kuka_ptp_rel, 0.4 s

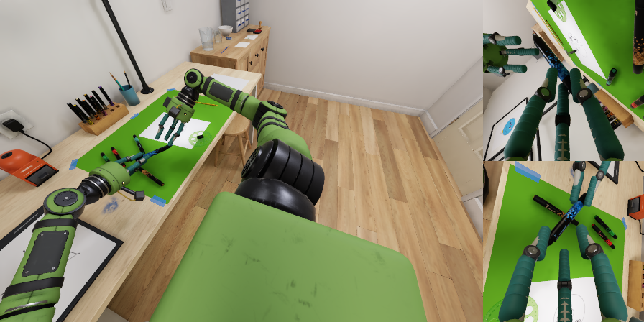R joints 24 67 -9 82 113 -83 36, 489 -373 145, 31 70 -64, 46 48 75, 38. L joints 58 -8 -63 54 98 -39 26, 528 -282 117, 8 -93 -35, 10 35 -93, 19. Torso joints 637. Camera 77 -71 550, 22 -58 -78, -93 -36 0

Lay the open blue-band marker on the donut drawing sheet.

R: PTP_REL {A1 0.24, A2 -2.50, A3 -1.65, A4 1.11, A5 -2.44, A6 2.22, A7 -0.04}
L: PTP_REL {A1 -0.01, A2 0.06, A3 -0.05, A4 0.15, A5 -0.07, A6 0.05, A7 0.12}
L: GRIP(0.0)
